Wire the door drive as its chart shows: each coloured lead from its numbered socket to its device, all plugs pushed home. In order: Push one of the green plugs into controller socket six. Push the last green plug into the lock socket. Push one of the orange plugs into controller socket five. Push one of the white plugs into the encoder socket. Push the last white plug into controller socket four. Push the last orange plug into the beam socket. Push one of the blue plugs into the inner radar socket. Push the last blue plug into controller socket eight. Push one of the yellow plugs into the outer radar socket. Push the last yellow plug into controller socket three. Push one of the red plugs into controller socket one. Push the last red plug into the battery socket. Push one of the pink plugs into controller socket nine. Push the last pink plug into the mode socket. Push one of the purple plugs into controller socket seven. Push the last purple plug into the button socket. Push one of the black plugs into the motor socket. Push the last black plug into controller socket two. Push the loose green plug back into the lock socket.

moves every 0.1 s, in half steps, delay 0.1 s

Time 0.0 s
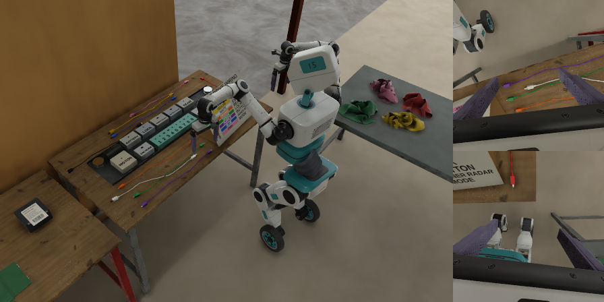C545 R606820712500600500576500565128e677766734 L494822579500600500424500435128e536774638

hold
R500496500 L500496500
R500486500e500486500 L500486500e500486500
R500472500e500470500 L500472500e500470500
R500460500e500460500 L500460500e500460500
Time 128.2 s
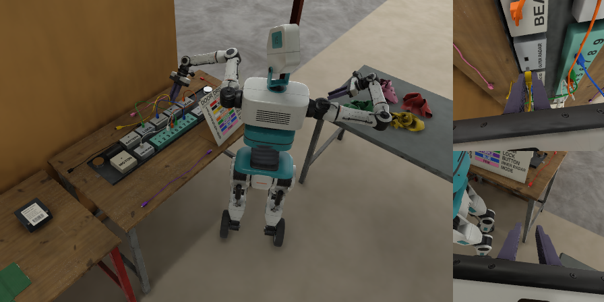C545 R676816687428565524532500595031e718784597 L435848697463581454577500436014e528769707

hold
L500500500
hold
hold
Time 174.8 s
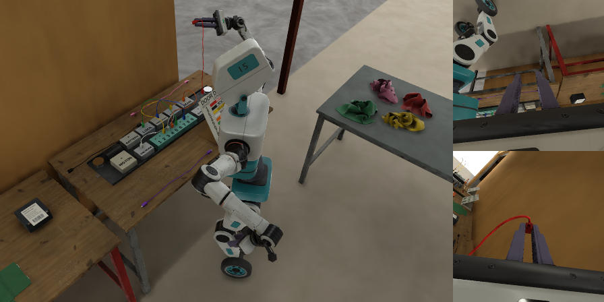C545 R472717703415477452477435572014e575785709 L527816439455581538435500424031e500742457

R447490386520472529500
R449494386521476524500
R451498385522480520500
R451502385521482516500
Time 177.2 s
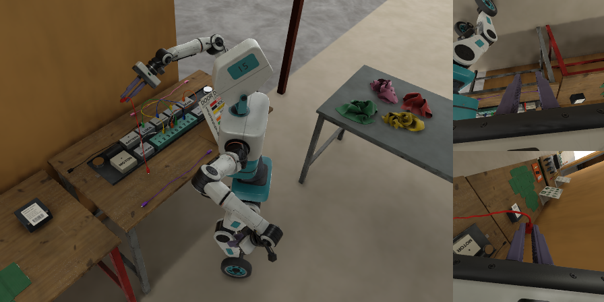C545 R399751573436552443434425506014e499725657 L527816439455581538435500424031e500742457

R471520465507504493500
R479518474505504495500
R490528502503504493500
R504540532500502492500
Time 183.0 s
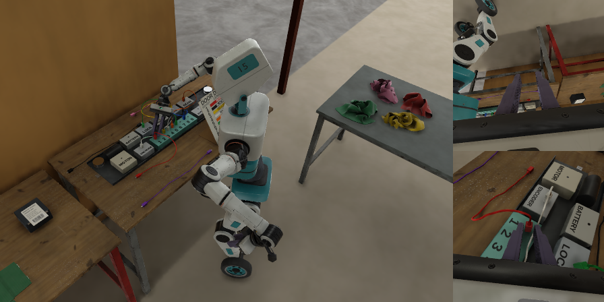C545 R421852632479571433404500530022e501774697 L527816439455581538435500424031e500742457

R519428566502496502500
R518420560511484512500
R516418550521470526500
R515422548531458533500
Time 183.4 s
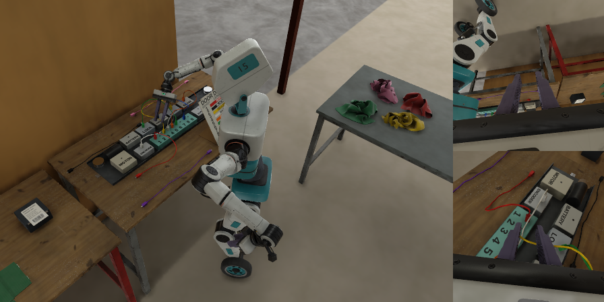C545 R425835645479574436402488518031e511767703 L527816439455581538435500424031e500742457

R516426550535450536500
R516432550537446536500
R515436546539444535500e520462498
R513436534539442533500
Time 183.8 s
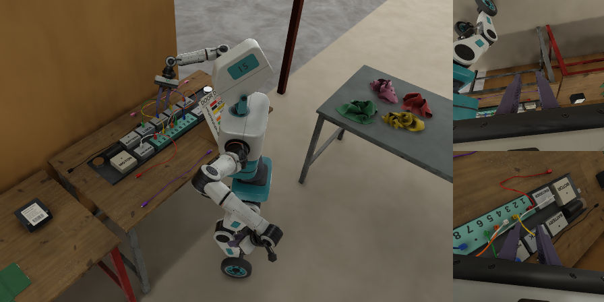C545 R428820656479584450411462473031e516759703 L527816439455581538435500424031e500742457

R510436522537440532500
R507436505534440530500
R501438485530442531500
R493438463529444535500
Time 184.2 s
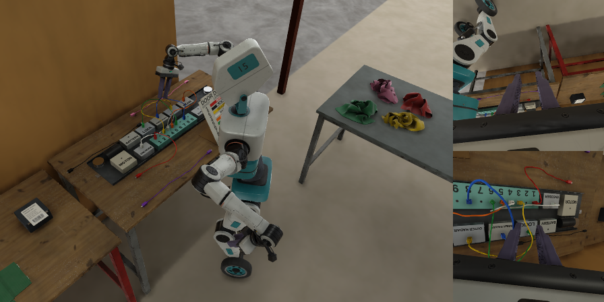C545 R430806657477590464445457428031e517753702 L527816439455581538435500424031e500742457

R488442447530448537500
R480450439531454543500e503468485
R473462436531462547500
R473478446536470548500
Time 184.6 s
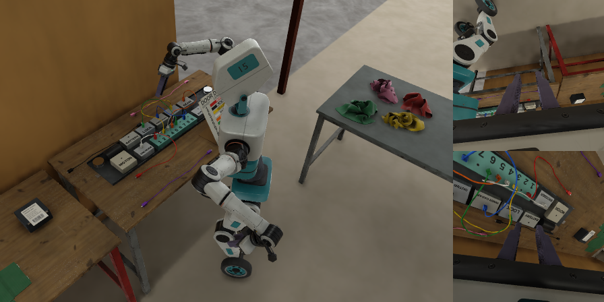C545 R426795645459588475487467406031e518746698 L527816439455581538435500424031e500742457

R474492460538476548500
R479506478533482543500
R484514489527488535500
R489516496521492526500
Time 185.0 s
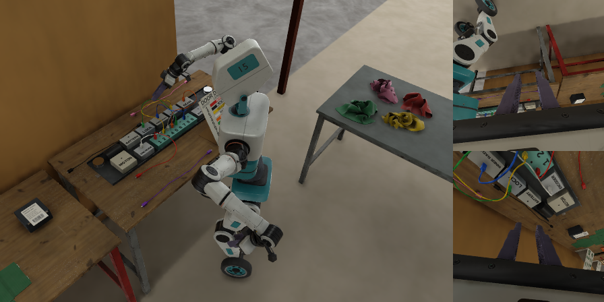C545 R421795639435576489508492401031e519744698 L527816439455581538435500424031e500742457

R494514499516494517500
R496510501508496509500
hold
hold
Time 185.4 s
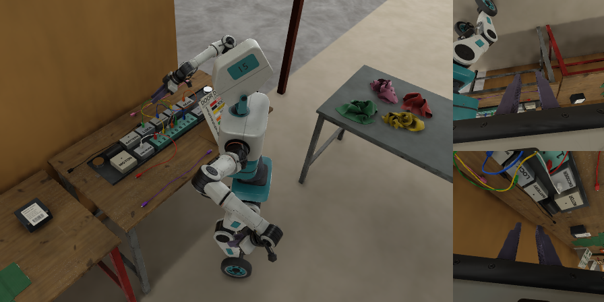C545 R420797639430571492512500401031e519744698 L527816439455581538435500424031e500742457

hold
hold
B500500504
B500500515
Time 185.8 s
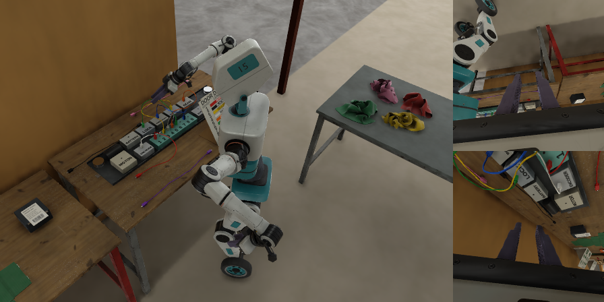C545 R420797638430571492512500401031e519744698 L528816439455581538435500424031e500742457

B499500529
L502500500 B499500543
R502498498 B499500554
R500500498 L502500500 B499500563
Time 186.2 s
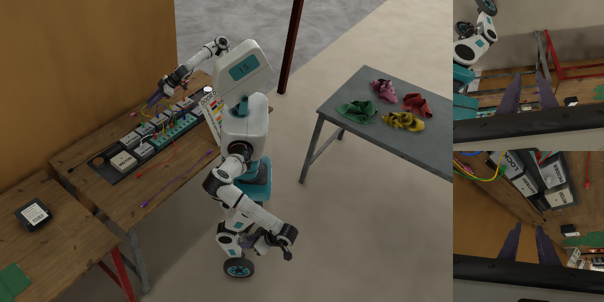C545 R413797622431571483524500403031e504744693 L545816437451581532445500417031e515742452

R500500498 B498500568
R500500498 B498500571
L502502500 B499500571
B499500567
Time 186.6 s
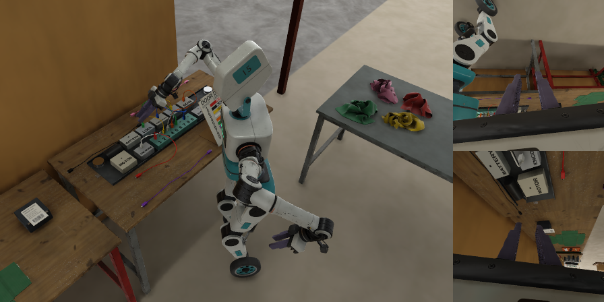C545 R407797590437571469544500410031e481744680 L576816439445581521464500407031e543742446

B499500561
B499500551
B499500540
R500500502 L498498500 B499500526
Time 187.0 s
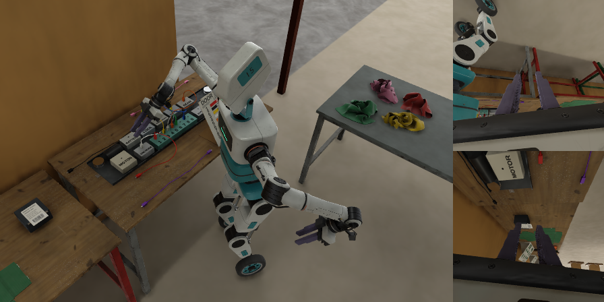C545 R407797567442571459558500418031e465744667 L598816445442581512480499402031e565742447

B500500512
R499500504 L496500499
hold
hold
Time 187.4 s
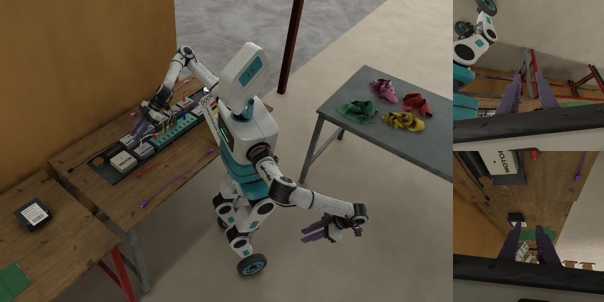C545 R407797565443571458560500420031e463744666 L600816445442581510482500402031e567742447

hold
R503494495502498500500
R507492495504492499500
R506514509507482495500
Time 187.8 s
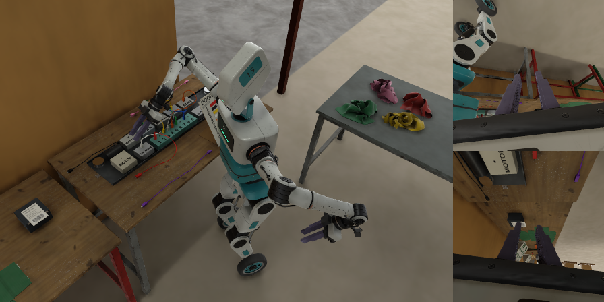C545 R408796564445572458562501421031e464744666 L600816445442581510482500402031e567742447

R499544527510474490500
R497576535503476485500
R498598533493484485500
R504612522487492486500e501562536
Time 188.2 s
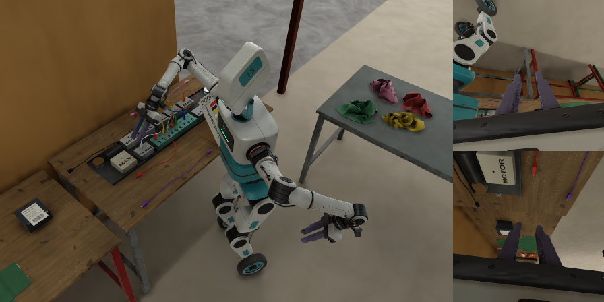C545 R408812570459577451574496432031e463755673 L600816445442581511482500402031e567742447

R512616510484498491500e501554526
R517614505487500498500e498562523
R517610505493502503500
R514602508498500511500
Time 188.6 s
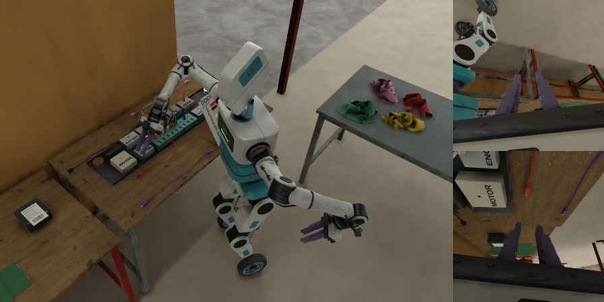C545 R411837572461573444574488434031e463768678 L600816446442581510482500402031e567742447

R512592508503496516500
R507580507507494515500
R499568504507496513500
R489550494503498507500e485538485
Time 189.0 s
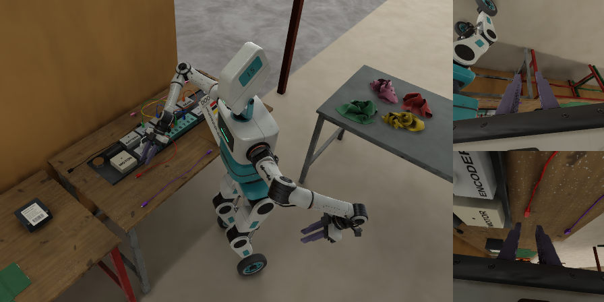C545 R412855573456571445577498436031e461778677 L600816445442581510482500402031e567742447

R485536485
R489518488
hold
R500498500500500502500
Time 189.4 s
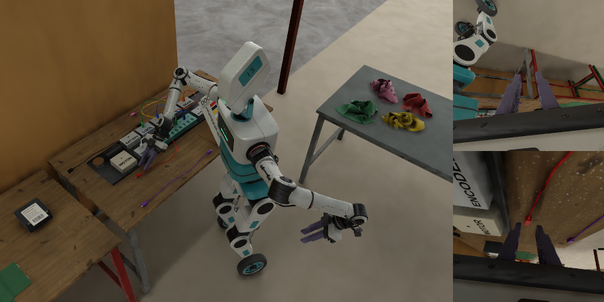C545 R410860571455571445577499436031e458781674 L600816445442581510482500402031e567742447

hold
hold
hold
hold
R485516485
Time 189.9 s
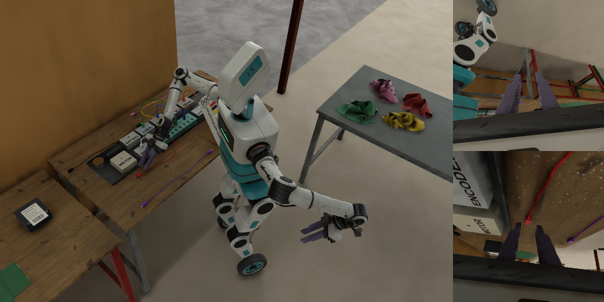C545 R410860571455570445577500436031e458781674 L600816445442581510482500402031e567742447

R474530470
R476534470500498500500
R482530479
R487524486500500500500
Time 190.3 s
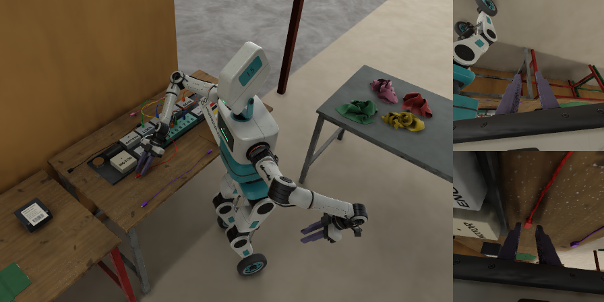C545 R405867565455571445577500437031e453785667 L600816445442581510482500402031e567742447

R494518491
R498512498
hold
hold
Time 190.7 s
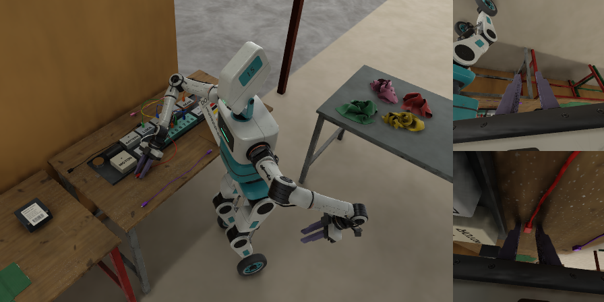C545 R404869564455570445577500437031e453787666 L600816445442581510482500402031e567742447

R500502500500500500469
hold
hold
hold
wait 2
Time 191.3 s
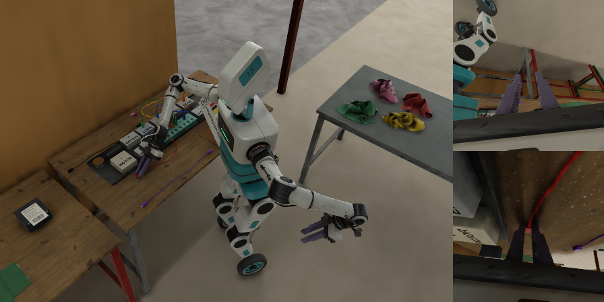C545 R404869565455570445577500437014e453787666 L600816446442581510482500402031e567742447

hold
hold
R502478500e498478498
R504452501499502496500e499458504
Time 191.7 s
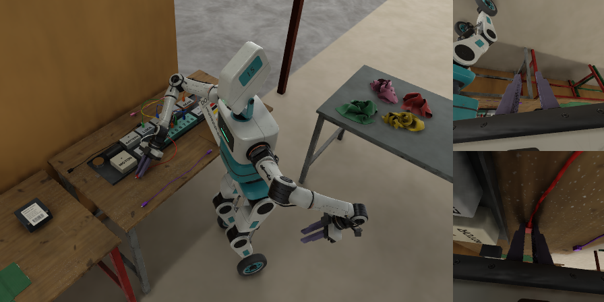C545 R404867565455570445577500437014e453785666 L600816446442581510482500402031e567742447

R516434509497512482500e509450515 Le498502500
R532432520496522468500e517450525
R539432531492530459500e521450526
R539434535491536453500
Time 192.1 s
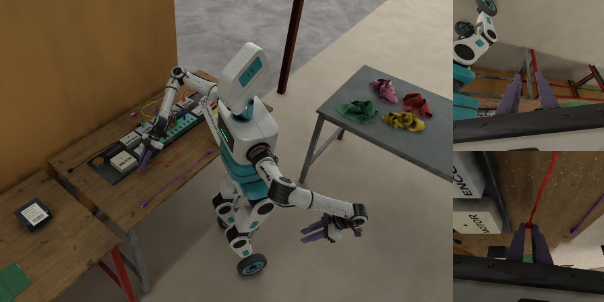C545 R410853569462577449565483426014e456775671 L600816445442581510482500402031e567742447

R532432539488542449500
R522436541486546448500
R506434542484552448500
R488436545484556450500
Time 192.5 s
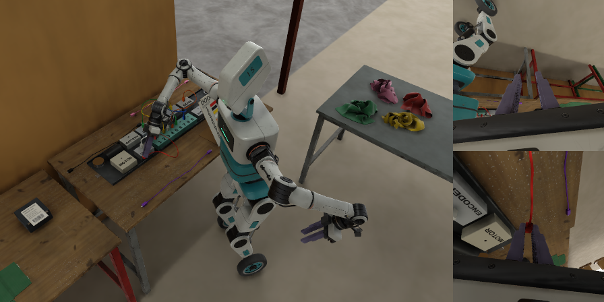C545 R415838578475583451524456413014e463770678 L600816445442581510482500402031e567742447

R468440547483560452500
R455446550479562455500
R445452551476560458500
R437458555474560460500
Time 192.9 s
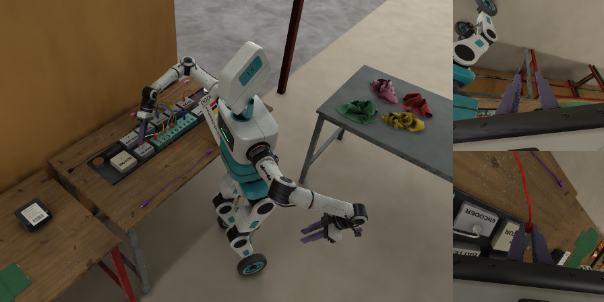C545 R406826589481583447468444424014e466770682 L600816445442581510482500402031e567742447

R434468558470558463500
R433476562467558466500
R435484565465556466500
R438492569465552464500e514508511
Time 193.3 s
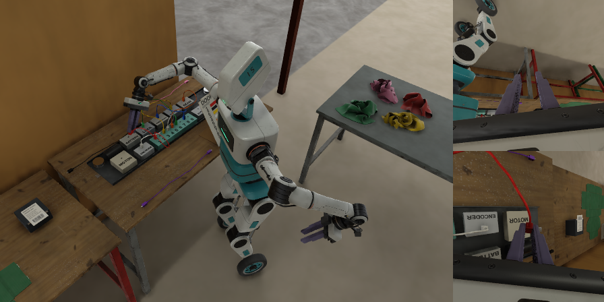C545 R391820602478574436425445462014e469773686 L600816445442581510482500402031e567742447

R443504572466550464500
R449516573468548463500
R463536574474546460500
R474554574481542457500
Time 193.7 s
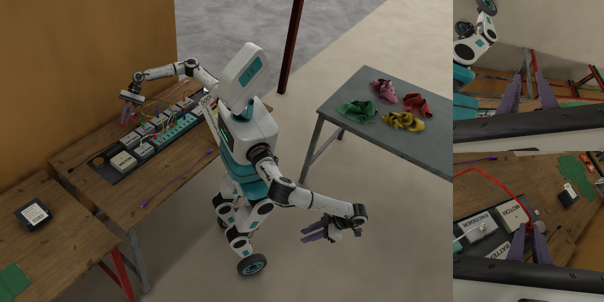C545 R381824618474565428406467505014e471776687 L600816446442581510482500402031e567742447

R488572565491536455500
R502586551500530457500
R506586531502520469500
R507578517502510481500
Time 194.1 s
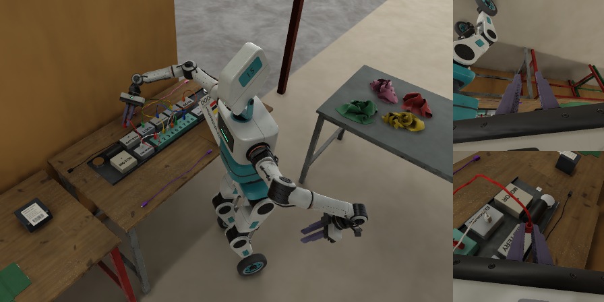C545 R380841630478569431404497527014e468779684 L600816445442581511482500402031e567742447

R505564505502504491500
R500546502
R500524500
hold
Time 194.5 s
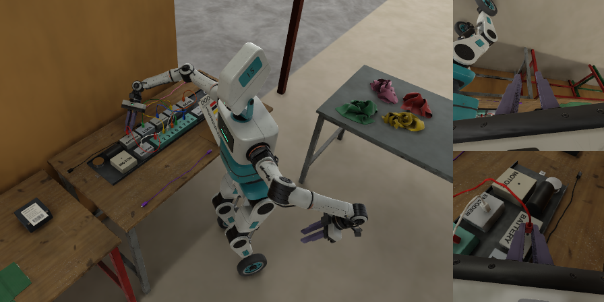C545 R380852630479571432404500529014e466782683 L600816445442581510482500402031e567742447

R500500500
hold
hold
R500506500
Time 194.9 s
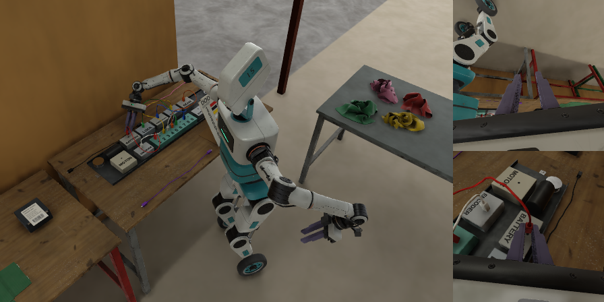C545 R380852630479571432404500529014e466782683 L600816445442581510482500402031e567742447

R500514500
R498514500
R498514500
R500516500
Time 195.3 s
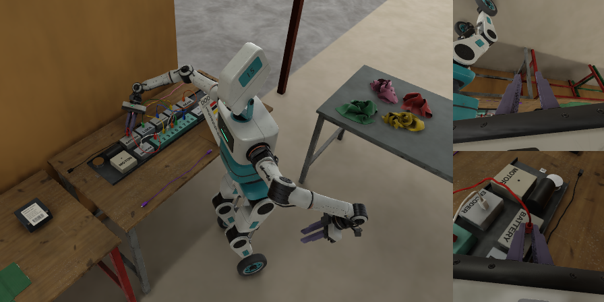C545 R380855630479571432404500529014e465783682 L600816445442581510482500402031e567742447

R500516500
R500514500
hold
hold
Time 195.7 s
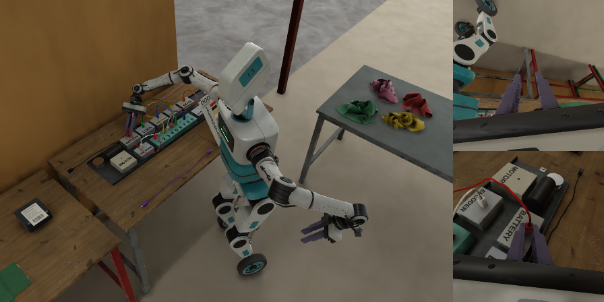C545 R380856630479570432404500529014e465784682 L600816445442581510482500402031e567742447

hold
R500518500
R500526500
R500528500
hold
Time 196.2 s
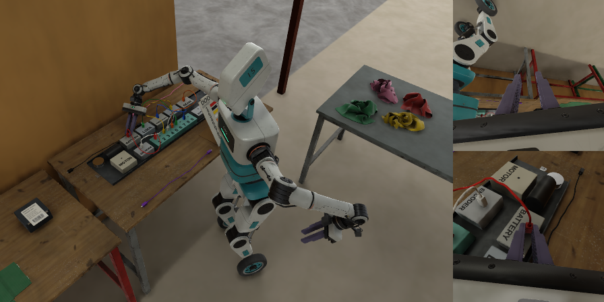C545 R380857631479569431404500529014e464784681 L600816445442581510482500402031e567742447

R500512500
R500504500
hold
hold
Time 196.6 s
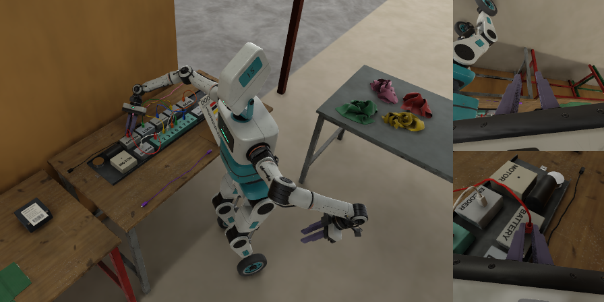C545 R380857630479570432404500529014e464784681 L600816445442581510482500402031e567742447

hold
R500502500502500500510
R500502500502500500508
hold
R500502500500500500500
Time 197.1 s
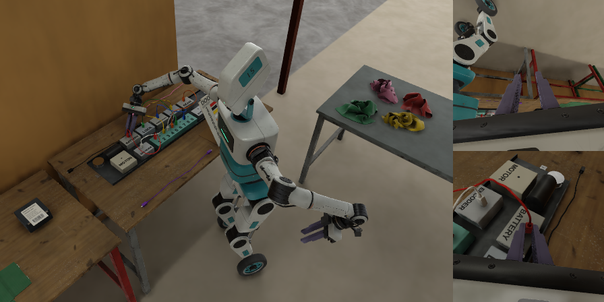C545 R380857630479571432404500529015e464784681 L600816445442581510482500402031e567742447

hold
hold
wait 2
R506480519
R514456540500500500517
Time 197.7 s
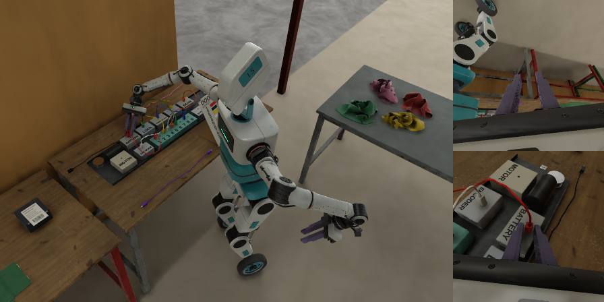C545 R380857631480571432404500529022e465783682 L600816445442581510482500402031e567742447

R520438559e530476527 Le500500498
R519430566498500502500
R504444564487500515500
R491466561477500529500
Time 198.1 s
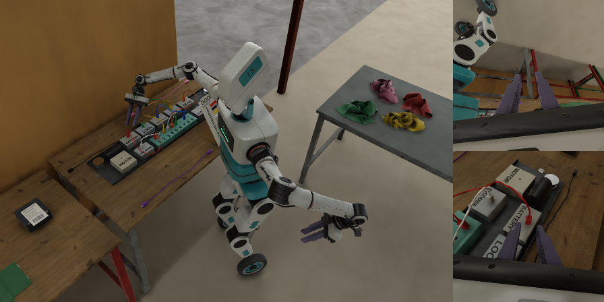C545 R383843644477569431404498529039e473780689 L600816445442581510482500402031e567742447

R495482568472504532500
R507488578471510528500
R524486591478516523500
R539482596487520515500
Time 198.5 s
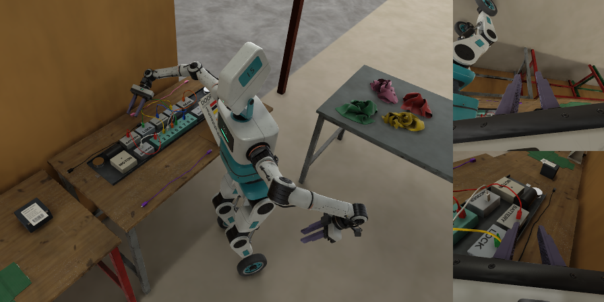C545 R384839660461547421408484536039e481784694 L600816445442581510482500402031e567742447

R552482600495524507500
R558486601502526500500
R562486600513528493500
R566488599522526490500e605488525
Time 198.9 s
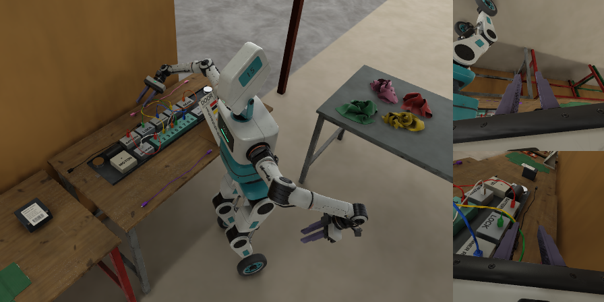C545 R395835682445544430417481553039e502781703 L600816446442581510482500402031e567742447

R568490601532524486500
R569494603537524481500
R570496607543522478500
R569500613548518474500
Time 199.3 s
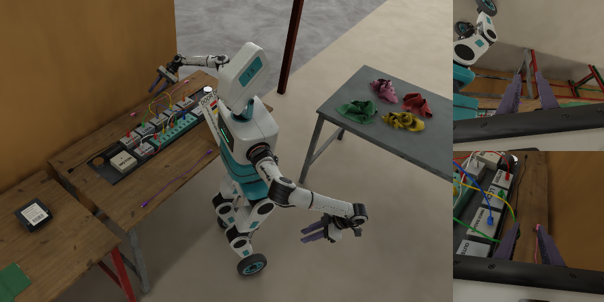C545 R410833704440566455426476562039e520774704 L600816445442581510482499402031e567743447

R571504623555514469500e523444492
R569512615554510463500
R565522614553506459500
R561530615552502455500
